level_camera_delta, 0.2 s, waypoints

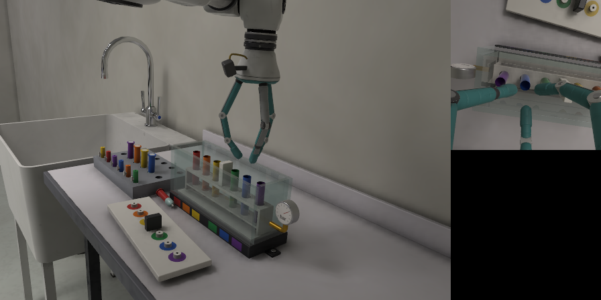R 60 233 713, -2 100 -2, -30 1 95, 26, tips 0 -20 199, 17 10 200, -16 10 199. Base. Camera 411, 2 30 95, 100 -5 0

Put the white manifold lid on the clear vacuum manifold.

R492488502500517500504t500498500i502501500m498501500 B500500500
